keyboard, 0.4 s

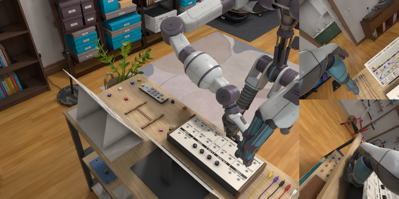R 390 935 729, -23 94 -25, 73 0 -68, 3, tips 25 41 132, 27 75 133, 9 54 89. L 263 454 369, 0 100 0, 86 0 52, 119, tips 22 14 152, 30 -130 154, 6 -130 154. Base. Camera 936, -1 66 75, 100 1 0

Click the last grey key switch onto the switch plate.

R> r9 w1 z5 thumb -1 -3 2 index -2 4 3 middle 0 1 5
